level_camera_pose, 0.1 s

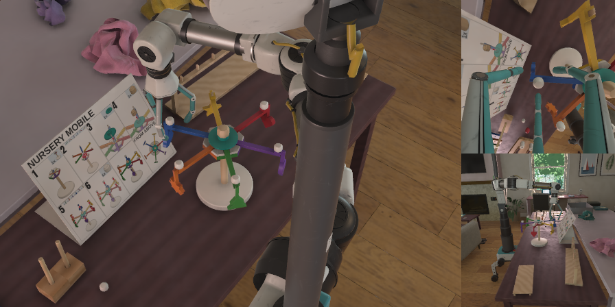R -170 1343 1134, 5 100 1, 74 -3 -67, 75, tips 0 -44 199, 38 22 199, -38 22 199. Base. Camera 1574, -1 79 61, 100 1 0
R457836533505600501574497433075t500500500i500500500m500500500 B500500500

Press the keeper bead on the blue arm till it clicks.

R457848534500600500574500433075
